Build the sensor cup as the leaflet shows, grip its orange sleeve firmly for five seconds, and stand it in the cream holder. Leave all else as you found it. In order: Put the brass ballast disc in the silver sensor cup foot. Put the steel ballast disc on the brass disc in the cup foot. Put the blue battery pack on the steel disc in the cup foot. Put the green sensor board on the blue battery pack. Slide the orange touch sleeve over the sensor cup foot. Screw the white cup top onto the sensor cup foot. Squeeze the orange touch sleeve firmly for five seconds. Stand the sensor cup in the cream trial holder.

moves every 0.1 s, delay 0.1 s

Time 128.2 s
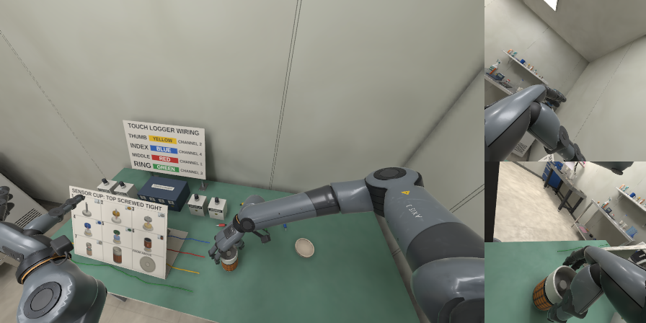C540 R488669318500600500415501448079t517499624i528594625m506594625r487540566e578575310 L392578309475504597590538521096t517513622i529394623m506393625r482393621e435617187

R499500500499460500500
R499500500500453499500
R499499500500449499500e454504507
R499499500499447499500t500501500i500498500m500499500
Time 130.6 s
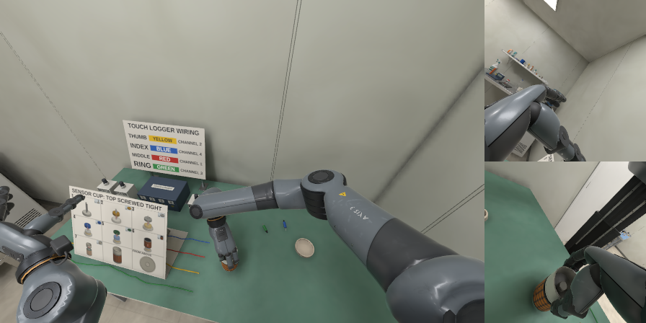C540 R488669318500600500528500404058t516508623i527583624m506584624r487540562e549579313 L392578309475504597590538521096t517513622i529394623m506393625r482393621e435617187

R500502499500543500500t502521498r500500497
R500502500500547500500
R500502500500547501500r500501497e541498496
R501502500500544501500
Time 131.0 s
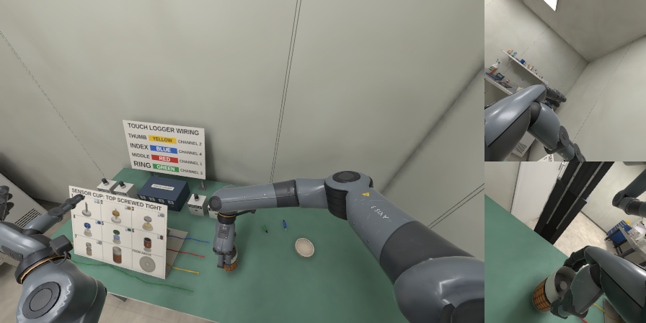C540 R488669318500600500462500408058t516508623i527583624m506583624r487541559e565579313 L392578309476504597590538521096t517513622i529394623m506393625r482393621e434617187

R501502500500539500500
R500502500500534500500r500501498
R500502500500530501500e522492496
R501502500500526501500
